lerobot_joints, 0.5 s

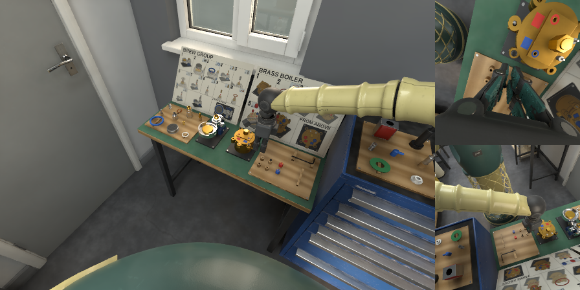R joints 101 9 63 92 102 65 -18, 714 147 827, 0 0 -100, 100 9 0, 9. Torso joints 625. Camera 120 36 1472, 60 31 -74, 46 -89 0
{"j1.pos": 101.1, "j2.pos": 9.1, "j3.pos": 62.8, "j4.pos": 91.5, "j5.pos": 101.6, "j6.pos": 64.5, "j7.pos": -17.8, "grip.pos": 8, "t1.pos": 625.3}

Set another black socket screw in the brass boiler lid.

{"j1.pos": 103.1, "j2.pos": 7.9, "j3.pos": 67.1, "j4.pos": 91.0, "j5.pos": 103.5, "j6.pos": 69.4, "j7.pos": -39.7, "grip.pos": 0, "t1.pos": 625.3}
